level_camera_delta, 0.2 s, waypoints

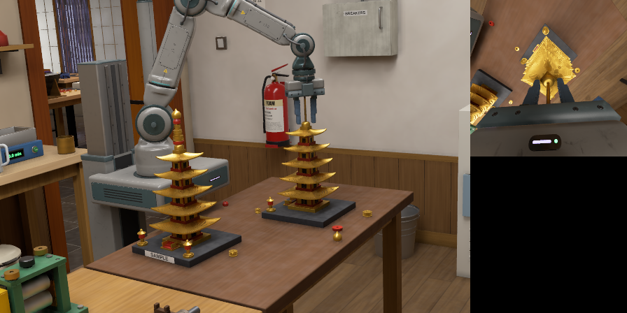R 193 332 1908, 1 100 0, 99 -1 16, 35. Base. Camera 631, -1 22 98, 100 6 0

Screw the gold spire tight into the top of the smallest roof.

R500500500499436500465 B500500500
